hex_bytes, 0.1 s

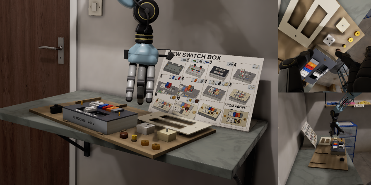R 19 237 1110, 0 100 -2, -7 -2 -100, 71, tips 0 -49 176, 30 124 157, 0 45 178, -30 125 157. Camera 374, 1 20 98, 100 -4 0

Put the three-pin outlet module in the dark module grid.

83E8358A28047EF9B488E800800800800800800800800800800800800
